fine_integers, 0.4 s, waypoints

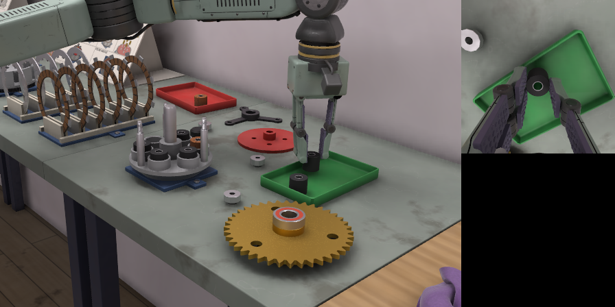R 653 -474 49, 0 0 -100, 70 -72 0, 26. Base. Camera -193 -908 417, 76 53 -38, 58 -81 1
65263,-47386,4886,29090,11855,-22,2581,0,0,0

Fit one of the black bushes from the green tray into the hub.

62185,-41631,11226,29083,11838,-8,1494,5,-5,-1
